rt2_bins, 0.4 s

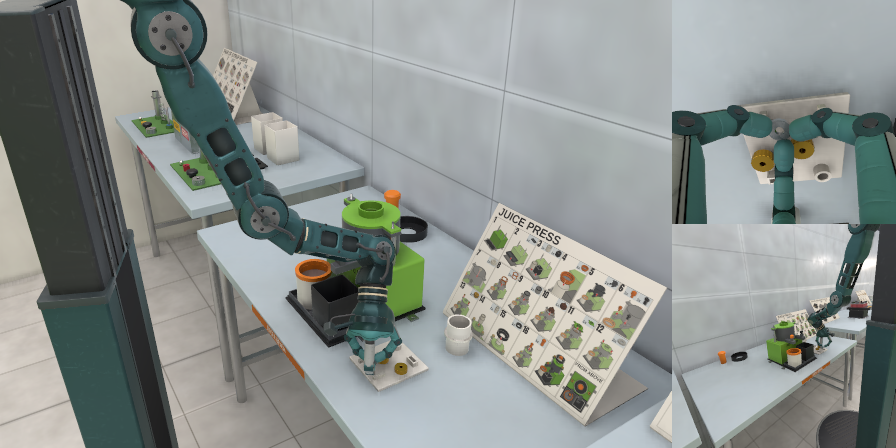R 394 -5 33, 0 0 -100, 27 96 0, 16, tips 0 -21 136, 12 7 136, -12 7 136. Base. Camera 221 -926 860, 10 88 -46, 99 -13 -2

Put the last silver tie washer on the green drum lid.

0 147 152 191 129 128 168 253 128 128 128 128 128 128 128 128 128 128 128 128
